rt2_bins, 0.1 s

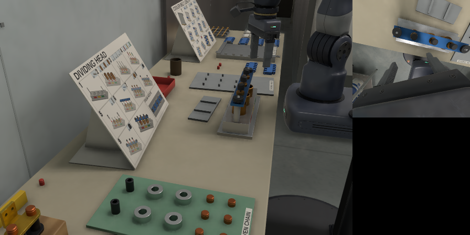R 273 216 232, 1 0 -100, 49 -87 1, 77. Base. Camera 229 1251 551, 25 -85 -46, -96 -28 -1

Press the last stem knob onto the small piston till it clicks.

0 128 128 128 128 127 128 0 128 128 128
